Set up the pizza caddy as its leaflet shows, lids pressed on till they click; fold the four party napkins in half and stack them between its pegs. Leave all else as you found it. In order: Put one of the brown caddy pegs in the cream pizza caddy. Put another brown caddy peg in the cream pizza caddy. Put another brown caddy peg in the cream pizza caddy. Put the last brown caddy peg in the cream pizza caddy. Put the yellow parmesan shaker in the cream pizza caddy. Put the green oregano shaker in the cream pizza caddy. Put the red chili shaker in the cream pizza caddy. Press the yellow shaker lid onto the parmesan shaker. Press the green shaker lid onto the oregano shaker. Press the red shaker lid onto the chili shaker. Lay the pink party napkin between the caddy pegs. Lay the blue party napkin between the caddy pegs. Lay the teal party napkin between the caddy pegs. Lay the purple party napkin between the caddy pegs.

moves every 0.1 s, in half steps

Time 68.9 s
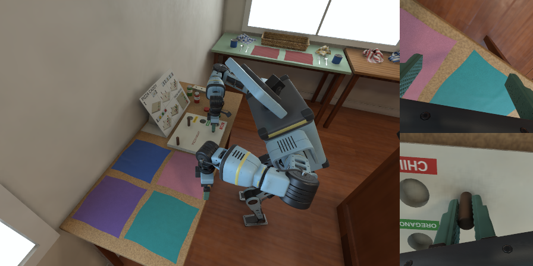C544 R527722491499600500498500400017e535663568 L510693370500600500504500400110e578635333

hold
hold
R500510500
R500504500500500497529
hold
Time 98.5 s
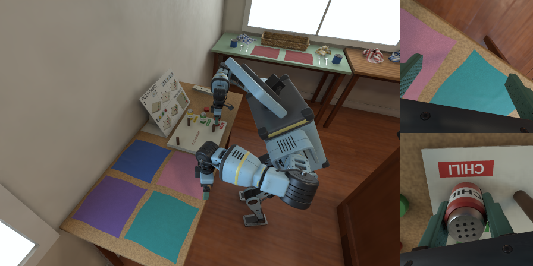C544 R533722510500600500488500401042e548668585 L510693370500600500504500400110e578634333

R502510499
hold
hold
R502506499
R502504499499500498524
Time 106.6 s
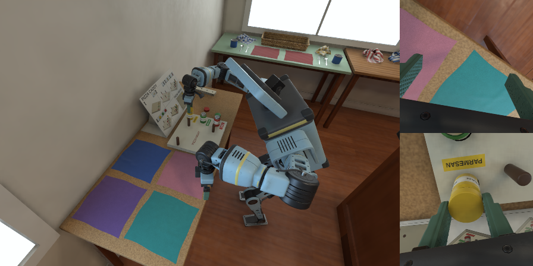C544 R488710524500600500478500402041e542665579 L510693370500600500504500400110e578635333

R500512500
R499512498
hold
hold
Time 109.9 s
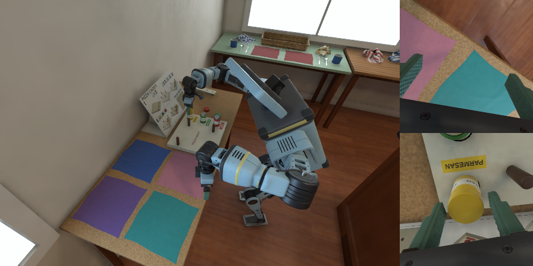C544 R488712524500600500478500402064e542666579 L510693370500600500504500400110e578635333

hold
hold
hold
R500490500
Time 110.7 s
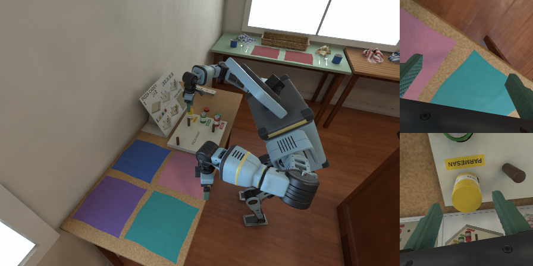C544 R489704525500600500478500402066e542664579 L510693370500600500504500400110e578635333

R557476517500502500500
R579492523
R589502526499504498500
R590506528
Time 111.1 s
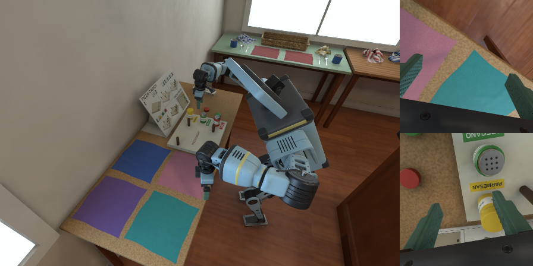C544 R507703530500600500476500403066e552663588 L510693370500600500504500400110e578635333

R592506527499502498500
R592506527499502498500e566508543
R592510527e570510541
R588520525499502498500e572514537
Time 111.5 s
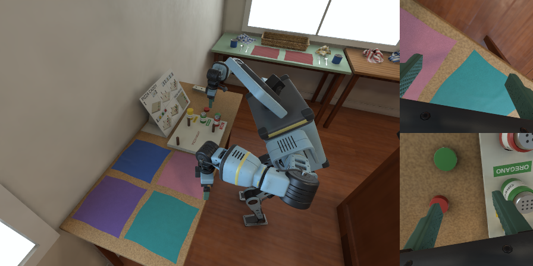C544 R527705537499600500475500403066e567666598 L510693370500600500504500400110e578634333

R577532523500504497500
R555550517
R532566509
R515574504
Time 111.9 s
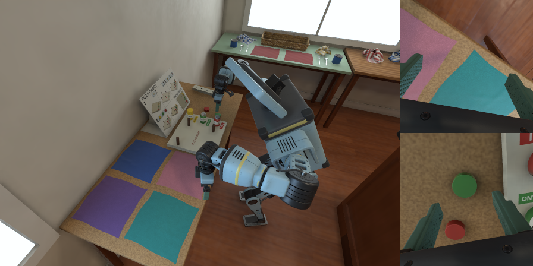C544 R537715540500600500473500404066e579670604 L510693370500600500504500400110e578635333

R504572502
R501564502
R501554502
R500538500
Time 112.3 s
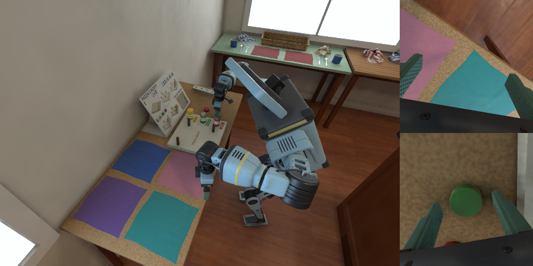C544 R538730540501600500473500404066e580674604 L510693370500600500504500400110e578635333

R500524500
hold
R500502500
R500500500
hold
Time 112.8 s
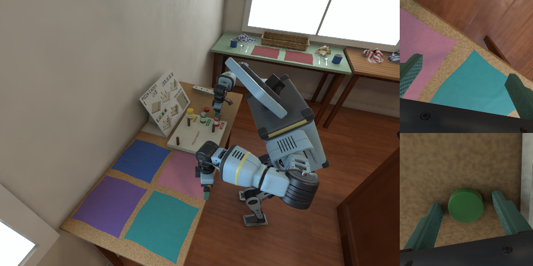C544 R537732540500600500473500404066e580675604 L510693370500600500504500400110e578635333

R500500500500500500460
R500500500500500500460
R500500500500500500460
R500500500500500500460
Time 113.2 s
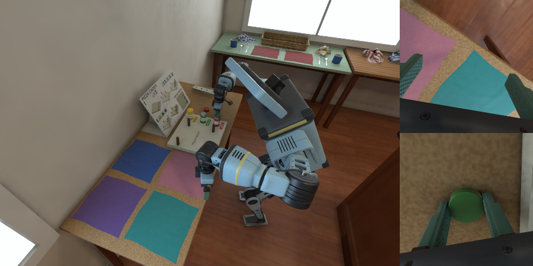C544 R537732540500600500473500404042e580675604 L510693370500600500504500400110e578635333

R500500500500500500490
R500500500500500500490
R500500500500500500490
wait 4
R500490500
R500480500
R500466500
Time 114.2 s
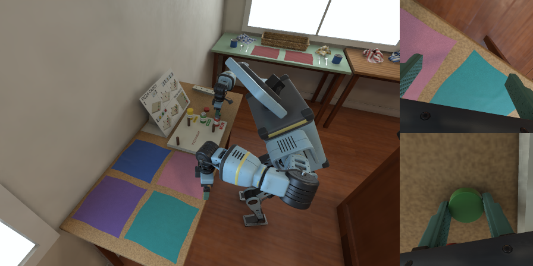C544 R538729540500600500473500404042e580675604 L510693370500600500504500400110e578635333

R500452500
R499436498
R498424497
R491416494e483470490
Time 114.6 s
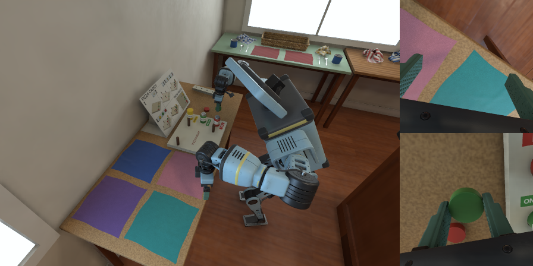C544 R537714540500600500473500404042e579672604 L510693370500600500504500400110e578635333

R482416486500498500500e468466487
R462434469500496500500e441468474
R443458453500494500500e424472464
R431480444500494500500e417476455
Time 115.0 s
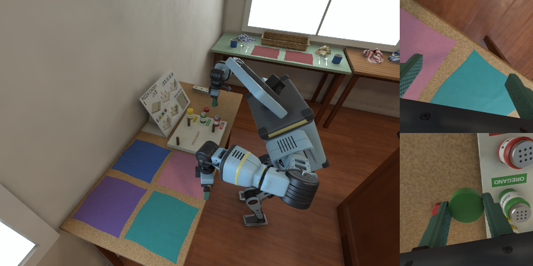C544 R528701532500600500477500403042e567665598 L510693370500600500504500400110e578634333

R429496441500492500500e422480451
R430502442501492502500
R436504448501494502500
R453512460498496501500
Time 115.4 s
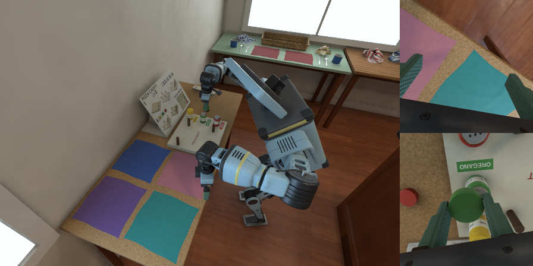C544 R514702519501600500482501402042e551661587 L510693370500600500504500400110e578635333

R469522475498496501500
R484524489
R495520496
R500512500
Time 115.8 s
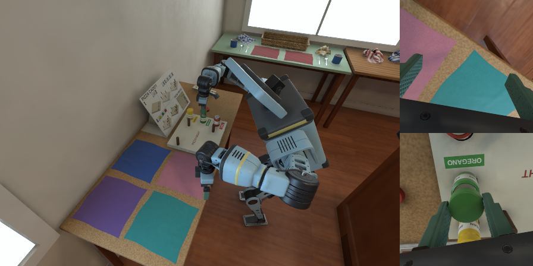C544 R510706517500600500483500401042e547663584 L510693370500600500504500400110e578635333

hold
hold
hold
R501506502
R501510502
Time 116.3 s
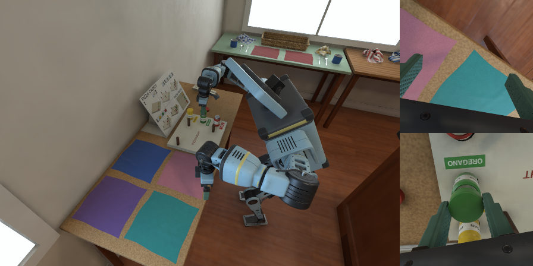C544 R511707517500600500483500401042e547663584 L510693370500600500504500400110e578635333

R501512502
R501512502
R500512500
R500512500
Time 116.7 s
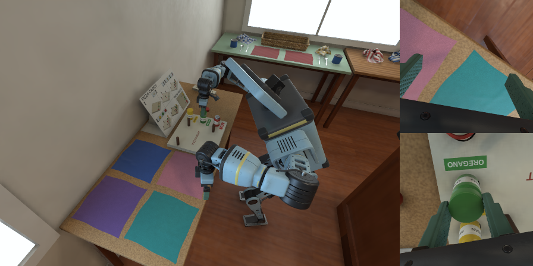C544 R511710517500600500483500401042e548665584 L510693370500600500504500400110e578635333

R500512500
R500512500
R500512500
R500514500
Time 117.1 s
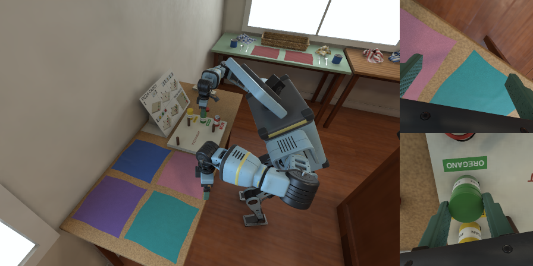C544 R511711517500600500483500401042e548666584 L510693370500600500504500400110e578635333

R500520500
R501522502
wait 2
R501518502
R501512502
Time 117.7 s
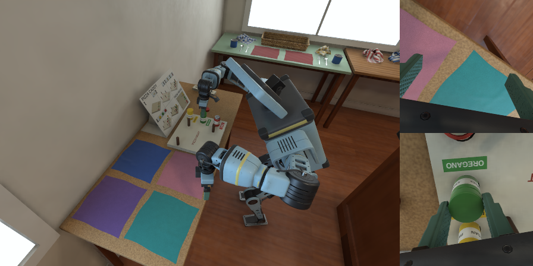C544 R511712517500600500483500401042e548666585 L510693370500600500504500400110e578635333

R501508502
R501502502
R501496502
R500492500e502486499
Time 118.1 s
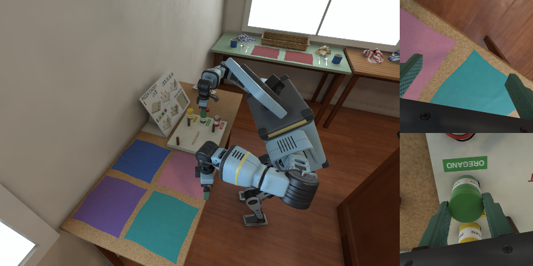C544 R511711517500600499483499401042e548666585 L510693370500600500504500400110e578635333

Re499486496
hold
hold
hold
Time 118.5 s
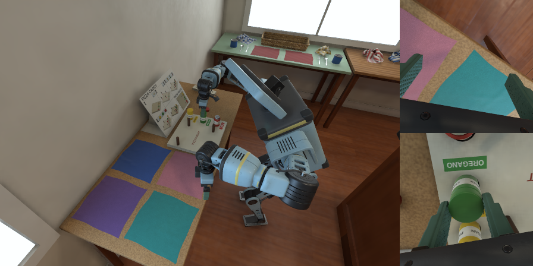C544 R511711517500600500483500401042e548664584 L510693370500600500504500400110e578635333

hold
R500502500
R501506502
R501508502
R500508500
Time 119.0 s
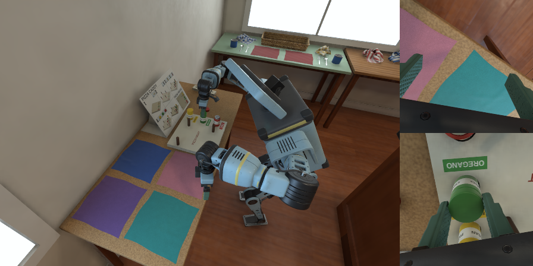C544 R511712517500600500483500401042e548665585 L510693370500600500504500400110e578635333

hold
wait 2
R500504500500500500524
hold
hold
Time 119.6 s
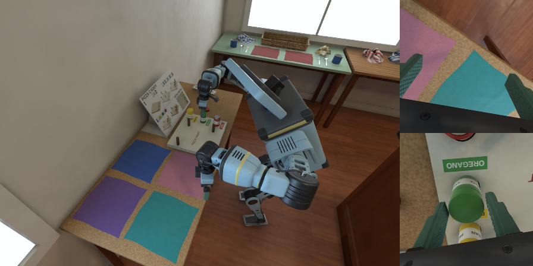C544 R511712517500600500483500401057e548665585 L510693370500600500504500400110e578635333

hold
hold
hold
R500490500
R500480500
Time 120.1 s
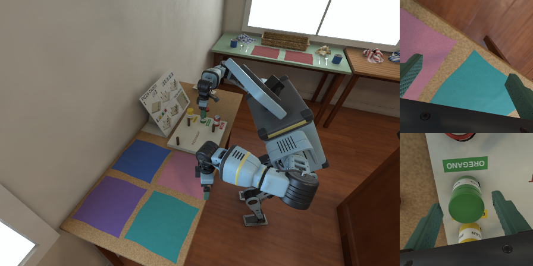C544 R511711517500600500483500401066e548665585 L510693370500600500504500400110e578635333

R500466500
R502456506
R505464531500502500500
R510478560500504500500
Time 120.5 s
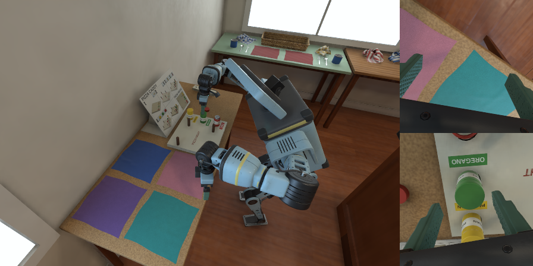C544 R511703520500600500482500402066e550662586 L510693370500600500504500400110e578635333

R514494579500506500500
R515504588500506500500e566512549
R516510593500506500500e568516545
R516512593502508499500e567520540
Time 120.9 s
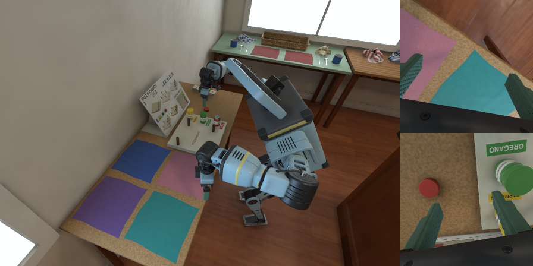C544 R514703539500600499478499402066e564665596 L510693370500600500504500400110e578635333

R517522587502508499500e565520534
R513534575500506500500
R509552553
R505566531
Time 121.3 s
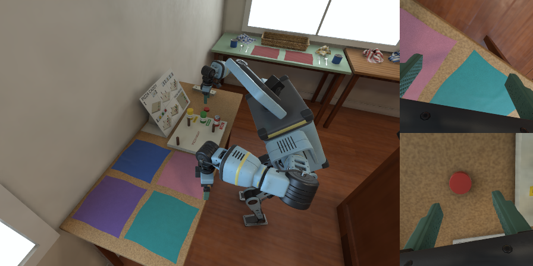C544 R517709554500600499474499404066e576670603 L510693370500600500504500400110e578635333

R502572513
R502572503
R503564500
R500552500
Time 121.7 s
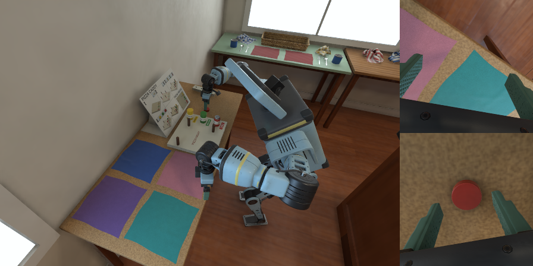C544 R518726557500600500474500404066e579674604 L510693370500600500504500400110e578635333

R500538500
R500524500
R500512500
hold
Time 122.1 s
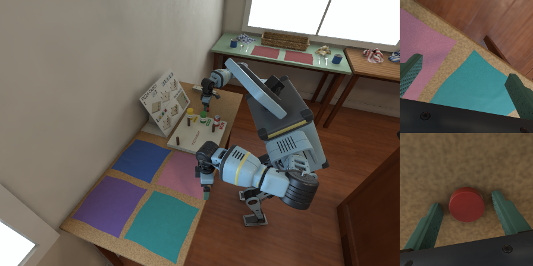C544 R517732557500600500474500404066e579676604 L510693370500600500504500400110e578635333

hold
hold
R500498500500500500460
R500498500500500500460
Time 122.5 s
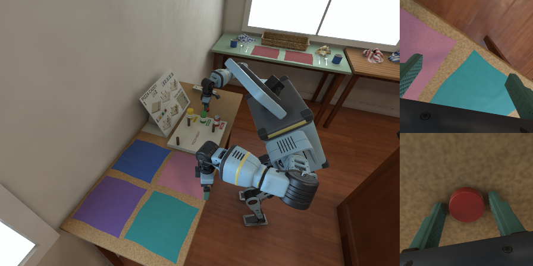C544 R517732557500600500474500404050e579676604 L510693370500600500504500400110e578635333

R500500500500502500460
R500500500500502500460
R500500500500500500490
R500500500500500500490
R500500500500500500490
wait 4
R500492500
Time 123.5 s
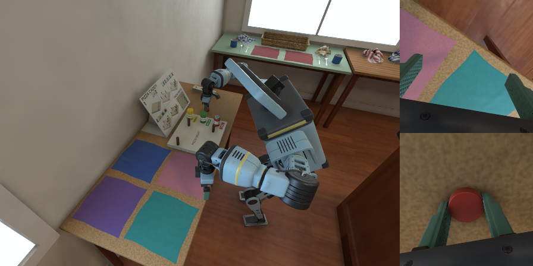C544 R518732557500600500473500404042e579676604 L510693370500600500504500400110e578635333

R499480498
R499462498
R500448500
R500432500
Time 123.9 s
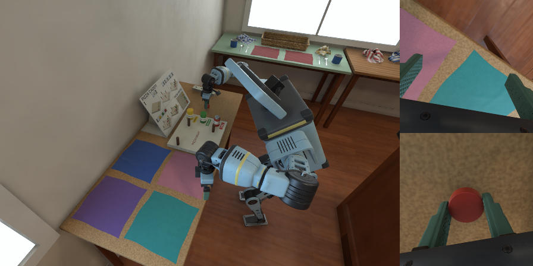C544 R518723557500600500473500404042e579674604 L510693370500600500504500400110e578635333

R499418498e492476496 Le500500500
R502412486500498500500e484470492
R507416470
R517438445502496499500
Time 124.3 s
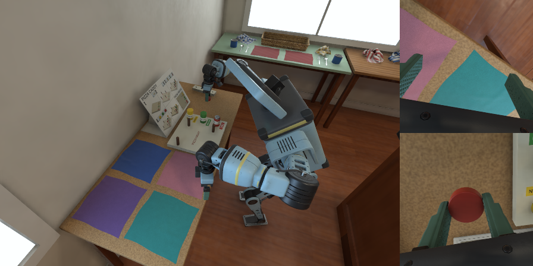C544 R518706554499600500474500403042e576669602 L510693370500600500504500400110e578635333

R525466422500492497500
R528486410499490498500
R530496406499492498500e455476476
R530500406499492498500e447478469
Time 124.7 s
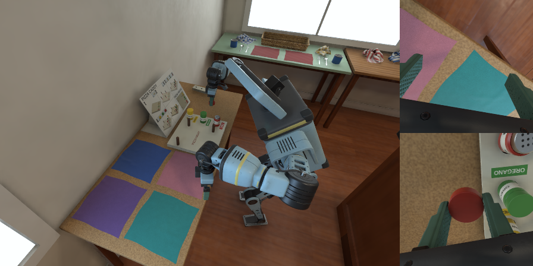C544 R525701532500600501481501402042e566664597 L510694370500600500504500400110e578635333

R528498407498492501500e444476462
R529500411500492500500
R527502418500492500500
R520512436499494498500
